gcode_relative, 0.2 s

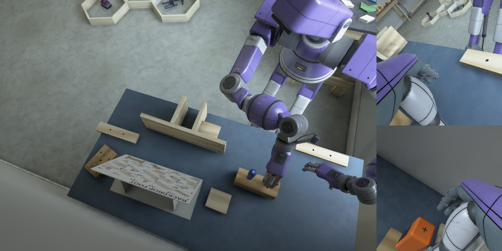R 551 137 263, 3 2 -100, 98 21 3, 69, tips 15 5 124, 21 89 125, 4 89 125, -12 89 121. L 408 310 121, 0 0 -100, 27 96 0, 96, tips 15 12 123, 21 -106 124, 4 -107 125, -13 -107 121. Base. Camera 875 59 1194, -29 -30 -91, -59 80 -8

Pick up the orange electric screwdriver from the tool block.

T1 G91 G1 X2.1 Y13.4 Z-0.4 A0.0 B0.0 C-0.5 S69.5
